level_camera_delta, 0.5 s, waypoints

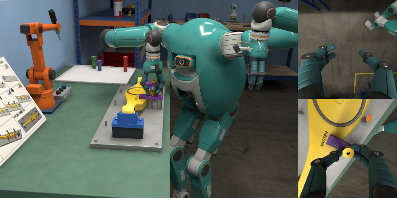R 25 427 1275, 0 100 1, 88 0 47, 19, tips 0 -18 145, 12 17 146, -12 19 146. L 369 297 1008, -1 100 1, 14 -1 99, 59, tips 0 39 145, 12 -38 147, -12 -38 147. Base. Camera 1330, 1 34 94, 100 -3 0

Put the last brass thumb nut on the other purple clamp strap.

R503502502500624500486t500516493i500489496m500487495 L500500500500500500501t500501500i500499500m500500500 B500500500
